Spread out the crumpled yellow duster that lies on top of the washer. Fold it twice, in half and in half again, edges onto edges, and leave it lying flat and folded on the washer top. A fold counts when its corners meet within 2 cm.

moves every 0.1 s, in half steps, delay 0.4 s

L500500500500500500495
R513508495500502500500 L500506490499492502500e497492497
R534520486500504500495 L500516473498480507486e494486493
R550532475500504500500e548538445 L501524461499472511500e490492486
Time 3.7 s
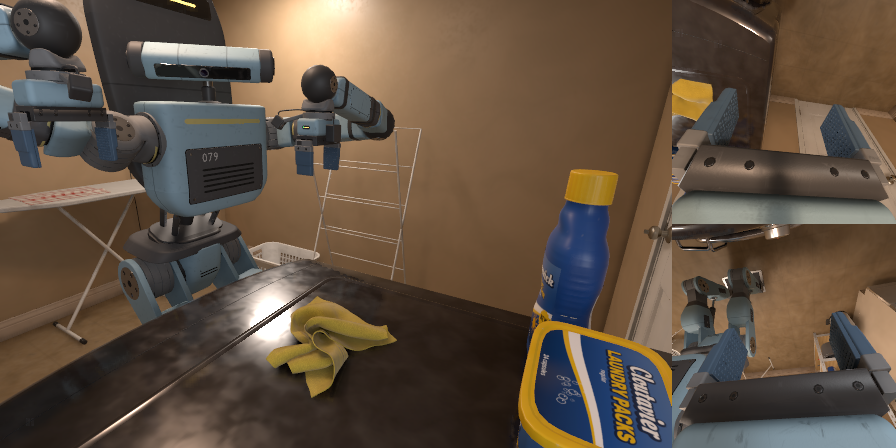C517 R400520389499600500449500414094e301483396 L492532454500600500552500586094e534507542

R557536472500506500500e554544442 L502526456497468513500
R557536472500506500497e552506460 L501526454497466513492
R560536475500506500500e554446485 L501526454497464513500
R566536474500506498500e564428491 L501530454495462514500
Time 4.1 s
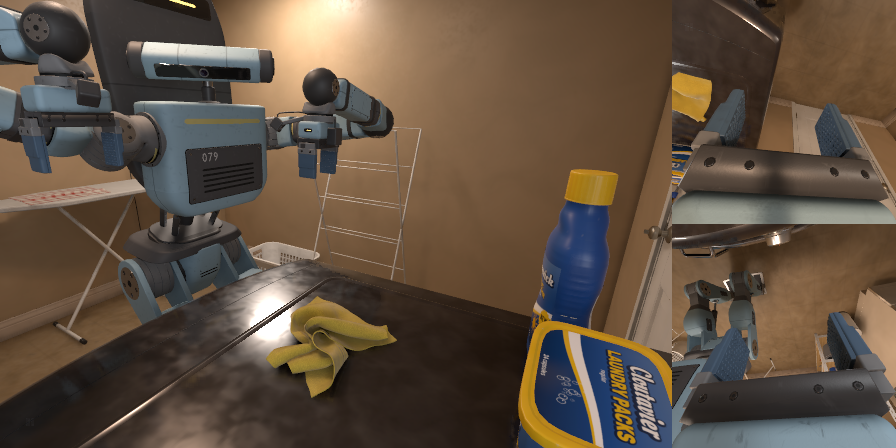C517 R405523387499600500447500415089e305484392 L491534450497600499543503590080e533505541

R571540470500506498497e575440486 L502532450496460516492
R578548464500508498500 L502536440496456517500
R581552461500508498497 L500538434496452517491
R583550461500508498500 L500538434494452518500
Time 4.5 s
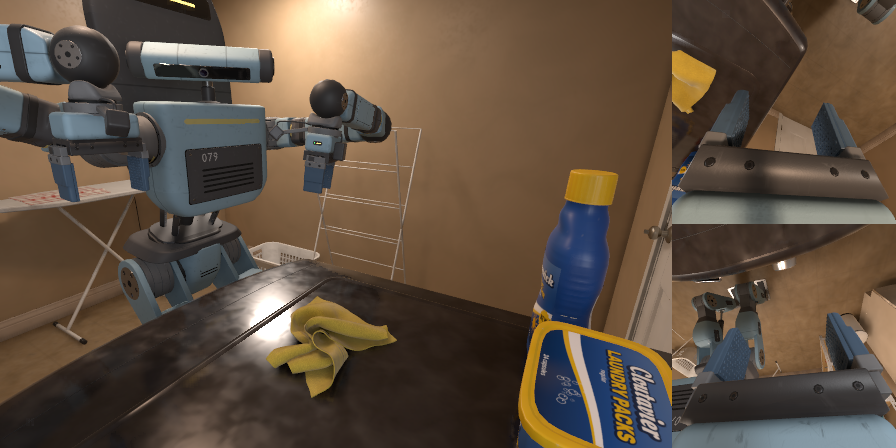C517 R418532381499600500443500418086e317484384 L492540440487599495516507598072e531509536

R582548463500508498497 L503536435494452516492
R584548465500508498500 L503536437494452516500
R584548463500508498500 L503536435494452518492
R583550461500508498500 L502538434496452517500
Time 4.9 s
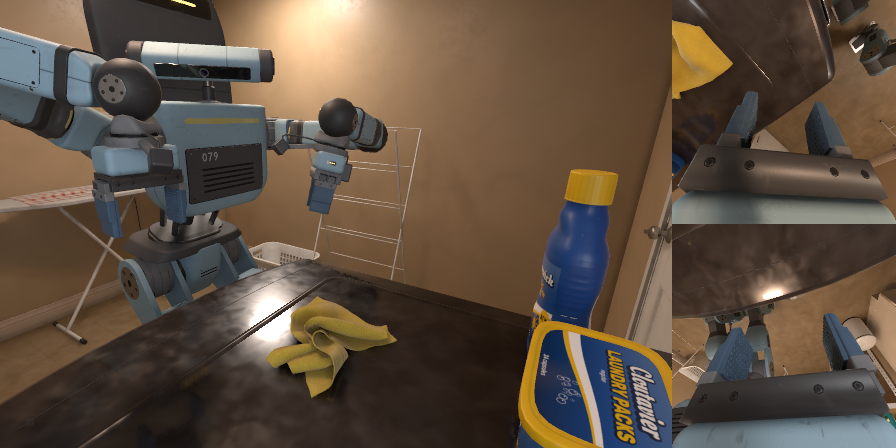C517 R435542373499600500438500421080e336472380 L492548426478596486481510598055e527516530

R583550461498508499495 L502536434496452517491
R582548463500508498500 L505536435494450518500
R576544467500508498500 L504534441494454516496
R563534472498506499500 L503526454497464511500
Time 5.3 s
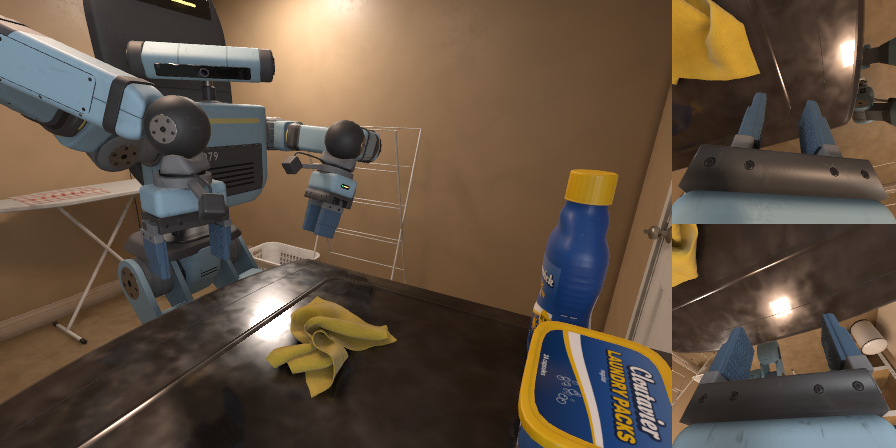C517 R454553365499600501433500425077e359469377 L493556412472592473445508583039e523523524

R543522481498504499500 L503516468498476507500
R519508493 L501506485
R504500499500500500497 L498502499498498500500
R500498500500500500497
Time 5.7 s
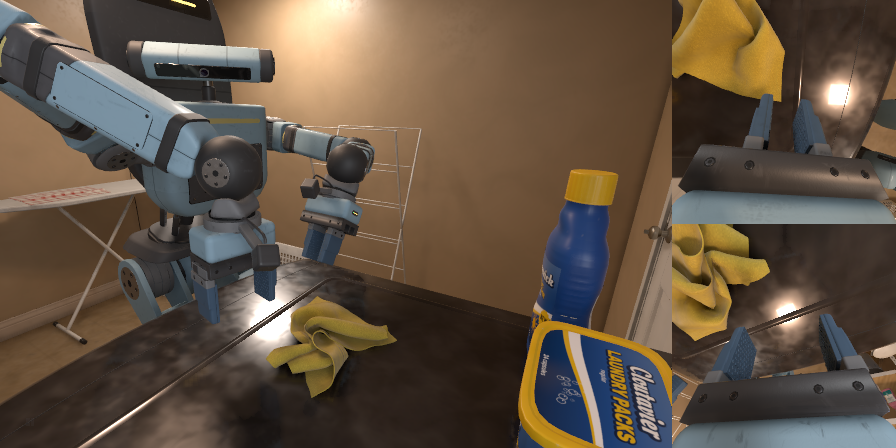C517 R471564357500600501429500430072e381473375 L493564398472588461419501559026e516528517

L500500500
hold
hold
R500498500
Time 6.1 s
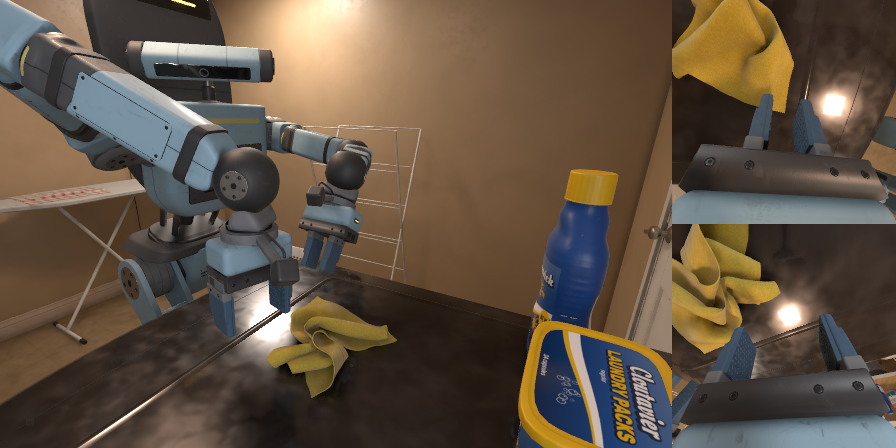C517 R474566356500600500428500431070e387475375 L494566396474587458415500553026e514530515

hold
hold
R497500503500512492496
R491500504500528484487 L500502498
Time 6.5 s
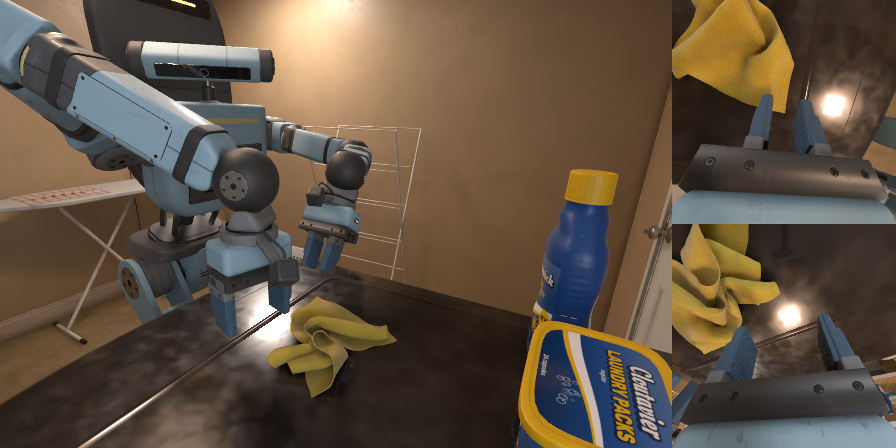C517 R475566356500600500428500431069e387475375 L494566395474587458415500553026e514530515

R489500505500540475500 L495502497500498498500
R491502504501548471484 L495504497
R491504504503552468500 L498508499
R494504501503552468491 L498512499
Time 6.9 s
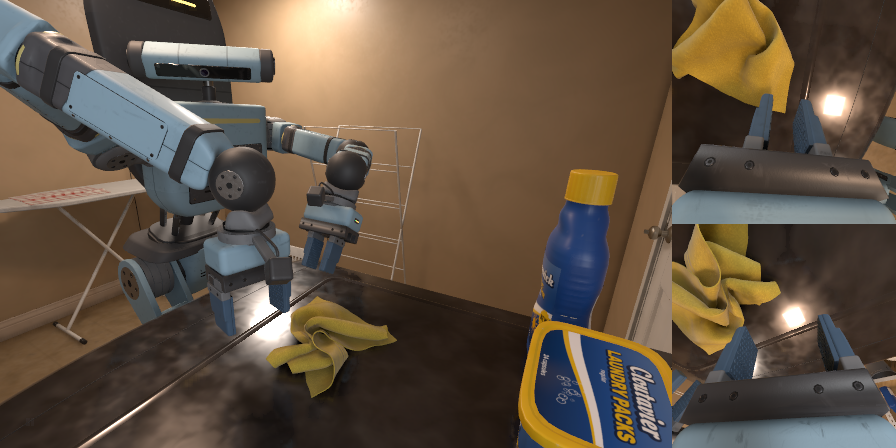C517 R474566356504600500423503436069e386474375 L494566395474587458415500553026e514530515

R498506500501550469500 L498514499500498498500
R500508498501550469492 L498514499
R499508496501550469500e510462522 L500516500
R501508496501548471492e525460527 L500518500498498500500
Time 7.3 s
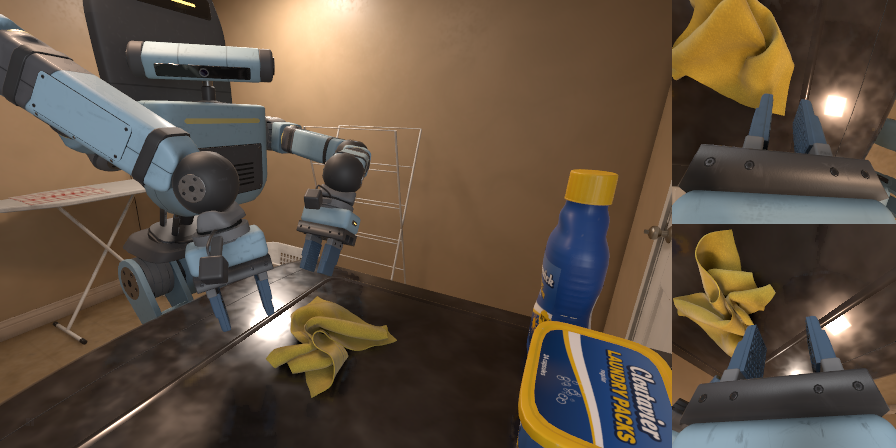C517 R472567357526597495408523468039e376472375 L493567395475587457415501552026e513530514

R501510496502542475500e528472520 L500516498
R501512498503538477500e496510493 L502516500500500498500
R501516496504536476500e451564461 L500518500500500498500
R506524490505534472500e435600446 L498526499
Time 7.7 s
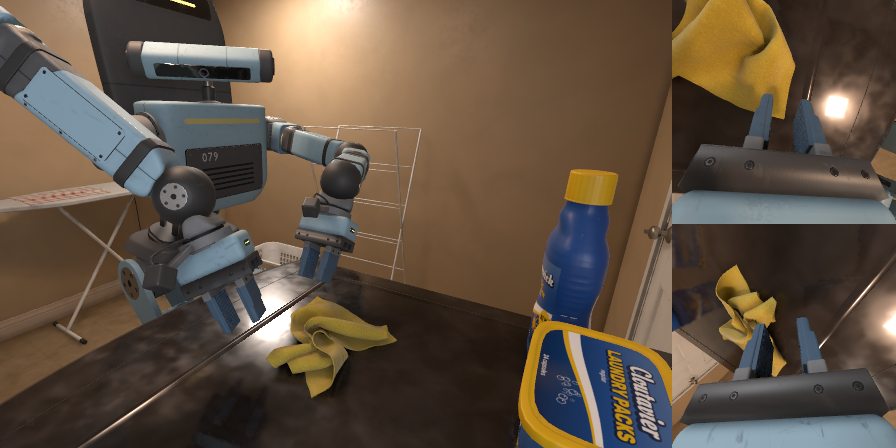C517 R472568356543588482411545503022e374466378 L492570395476587457414502551026e513532514

R513532485505530472500e449606451 L497532497
R515528486503518481500 L501530498
R512520491502508491500 L502526501
R508508498 L501516504
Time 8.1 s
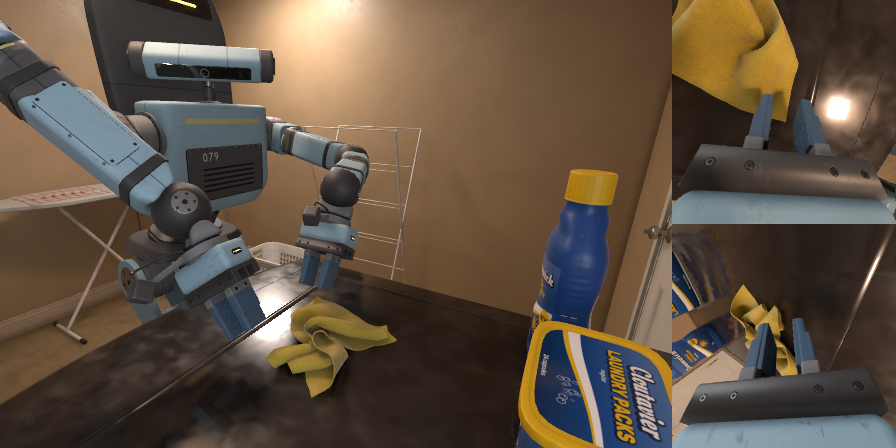C517 R472571356552580470425560528022e372469376 L493574395477587456414503551026e513534515

hold
hold
R500504498
hold
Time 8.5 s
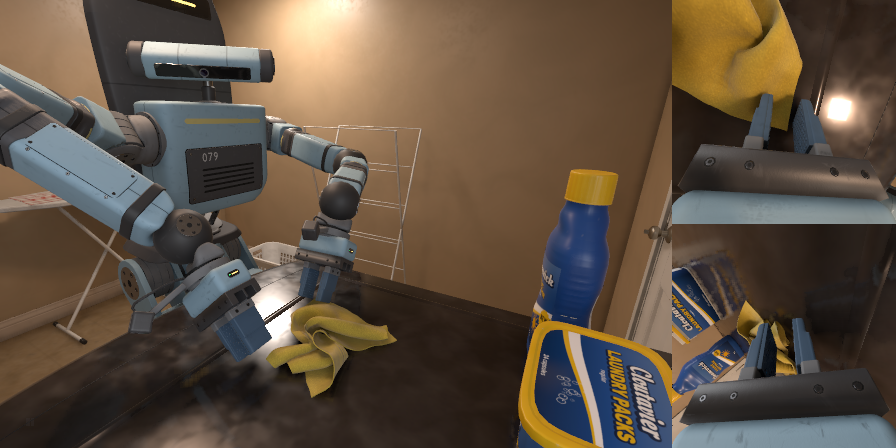C517 R475577353557574465437567539022e366485369 L492579394477586455414503551026e512536515

hold
R501502498
R503502497
hold
hold
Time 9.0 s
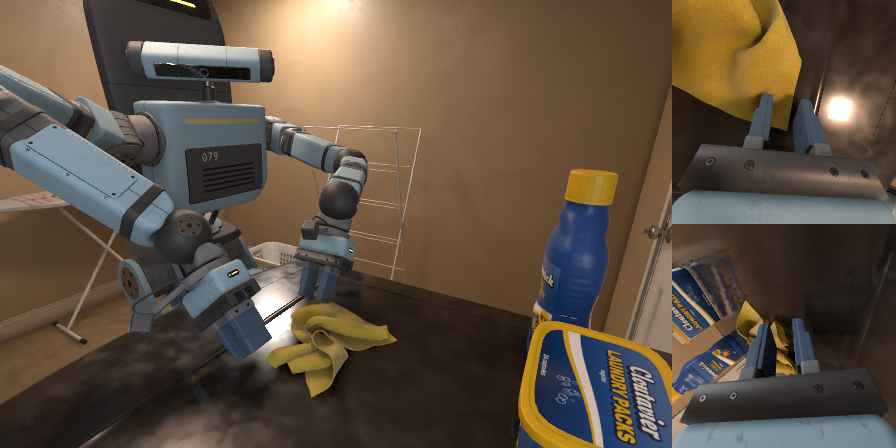C517 R475577353558574465437567538022e366485369 L492579395477586455414503551026e512537515

hold
R511506493
R520510489
R524510488 L502510500
R521506486
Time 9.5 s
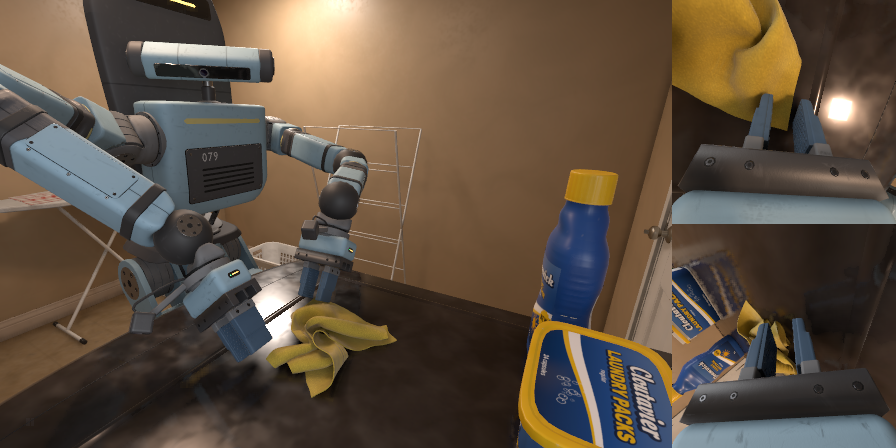C517 R475577353558574465437567538022e367485369 L492579395477586455414503551026e512537515

R518504487 L501508498
R516502490500500500478 L501508498502500501474
R511504493
R503506497
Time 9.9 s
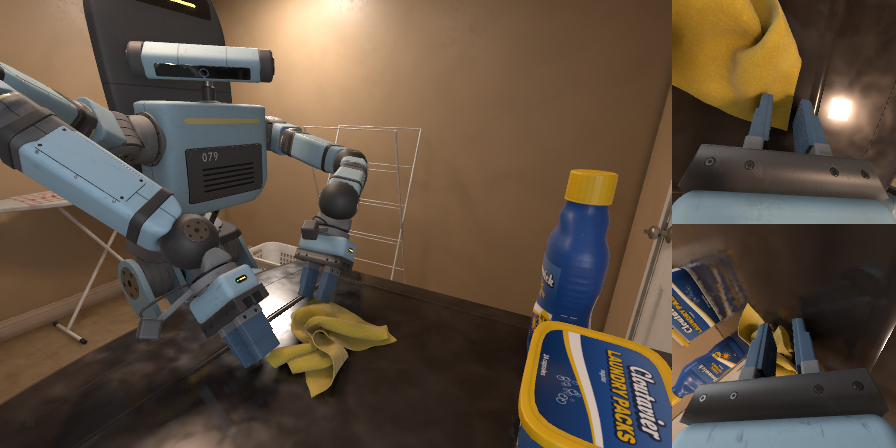C517 R478578351558574465437567538022e371485369 L492579395477586455414503551026e512537515

R500508498
R500508498
L500508500500500500500
hold
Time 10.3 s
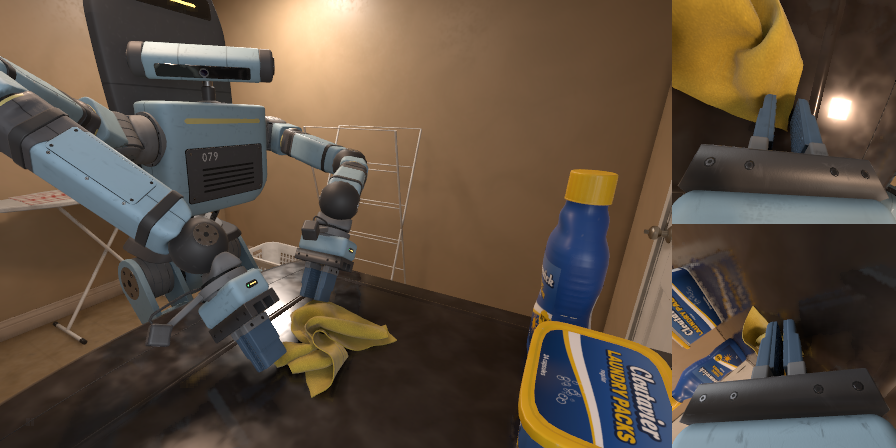C517 R482579350557574465436567538002e375485369 L493579394477587456414503551009e512536514

R500502500
hold
hold
hold
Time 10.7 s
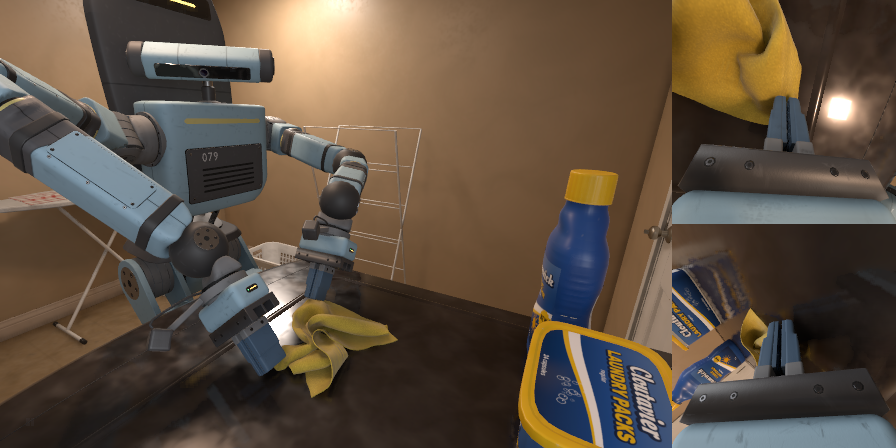C517 R482580349558574465436567538002e375486369 L493579394477587456414503551002e512536515

R503478497500500502500 L504484501500500498500
R507450496503500505500 L511458501499500496500
R513426495504500507500 L521428503496500493500
R517412494504500509500e521424536 L530410503493502489500
R523410492507500511500e504454524 L538406503491502488500
R526414489507500511500e497478511 L545412499492500485500
